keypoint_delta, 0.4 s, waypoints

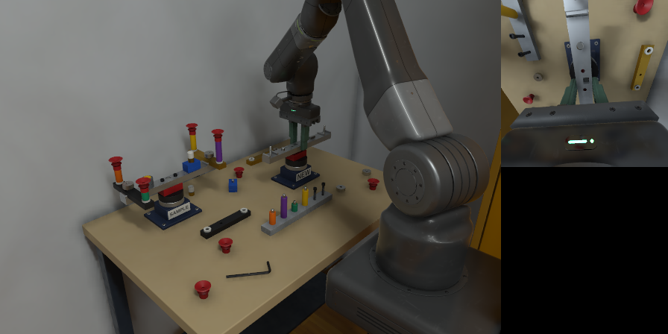R 129 473 1105, 1 100 1, -69 0 72, 28. Base. Camera 1380, -1 44 90, 100 2 0

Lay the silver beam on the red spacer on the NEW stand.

R500504500494499508508499493 B500500500
